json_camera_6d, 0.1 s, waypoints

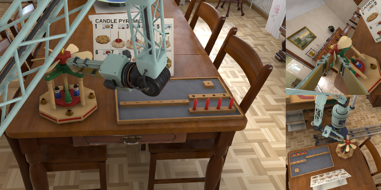R -251 -113 1088, -85 -18 50, 37 47 80, 28. Base. Camera 1544, 4 -82 -57
{"arm": {"position": [-0.251, -0.113, 1.088], "rotation": [0.380, -0.866, 0.326, 0.372, 0.465, 0.803], "gripper": 0.028}, "base": [0.000, 0.000, 0.000]}

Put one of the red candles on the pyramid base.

{"arm": {"position": [-0.251, -0.113, 1.088], "rotation": [0.381, -0.865, 0.326, 0.369, 0.465, 0.805], "gripper": 0.028}, "base": [0.000, -0.001, 0.000]}
